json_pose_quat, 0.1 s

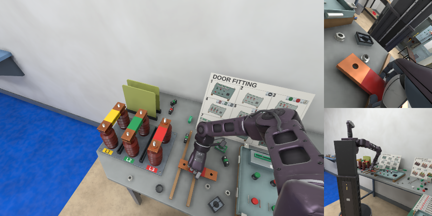R 354 -204 10, 0 0 -100, -87 50 0, 22, tips 14 15 91, 14 63 91, 5 37 57, -8 33 52, -17 33 47. Base. Head -9 49. Camera 128 -14 713, 65 -10 -75, -15 -99 0
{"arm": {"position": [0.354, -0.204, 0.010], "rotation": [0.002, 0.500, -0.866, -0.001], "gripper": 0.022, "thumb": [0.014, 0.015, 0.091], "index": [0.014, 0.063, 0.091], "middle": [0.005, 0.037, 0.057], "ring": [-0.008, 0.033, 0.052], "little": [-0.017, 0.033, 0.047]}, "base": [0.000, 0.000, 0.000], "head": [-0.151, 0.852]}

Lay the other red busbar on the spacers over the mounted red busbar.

{"arm": {"position": [0.354, -0.204, 0.021], "gripper": 0.007, "thumb": [0.015, 0.031, 0.086], "index": [0.017, 0.047, 0.085], "middle": [0.005, 0.037, 0.056], "ring": [-0.008, 0.033, 0.050], "little": [-0.017, 0.033, 0.045]}}
